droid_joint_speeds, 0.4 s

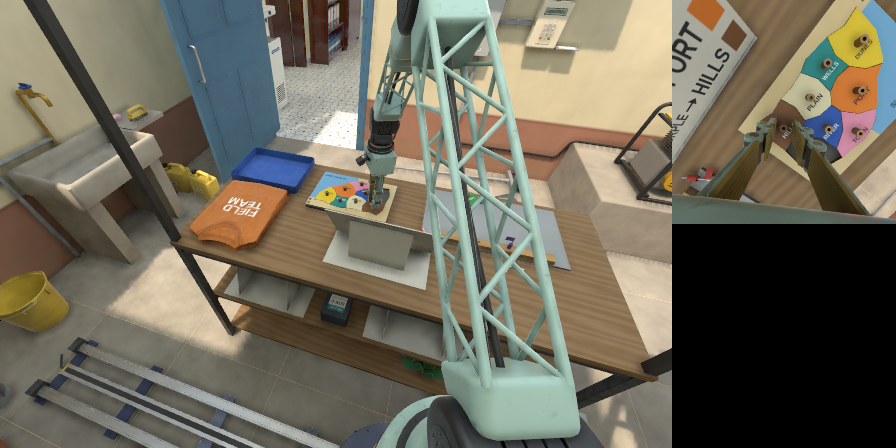R joints 15 55 90 0 35 81, 864 -226 59, 0 0 -100, 99 -11 0, 32. Torso joints 224. Base. Camera 58 186 825, 67 -21 -71, -30 -95 0

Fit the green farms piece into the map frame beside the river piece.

[0.21, -0.05, -0.11, 0.00, 0.16, -0.21, 0.82, 0.000, 0.000, 0.000, 0.000]
